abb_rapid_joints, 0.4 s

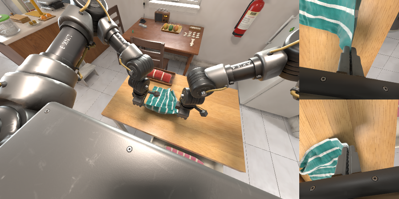R joints 102 1 -122 116 -57 -6 111, 411 -53 972, 7 0 -100, -100 -1 -7, 2. L joints 104 20 -126 132 -60 -13 -74, 388 185 983, 6 3 -100, -100 0 -6, 2. Torso joints 838. Base. Camera 115 25 1520, 50 20 -84, 37 -93 0
T_ROB_R: MoveAbsJ [102.3,0.8,-122.2,115.9,-57.2,-5.6,110.7], vmax, fine, tool0;
T_ROB_R: g_MoveTo 2.2;
T_ROB_L: MoveAbsJ [104.2,19.5,-126.3,131.9,-60.1,-12.7,-74.1], vmax, fine, tool0;
T_ROB_L: g_MoveTo 1.9;
Set_torso [838.5];
Set_base [0.0,0.0,0.0];

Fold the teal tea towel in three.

T_ROB_R: MoveAbsJ [96.2,-1.7,-124.2,118.3,-57.1,-11.1,114.8], vmax, fine, tool0;
T_ROB_R: g_MoveTo 0.0;
T_ROB_L: MoveAbsJ [95.7,17.2,-127.9,134.6,-61.5,-21.1,-69.0], vmax, fine, tool0;
T_ROB_L: g_MoveTo 0.1;
Set_base [0.1,0.0,0.0];
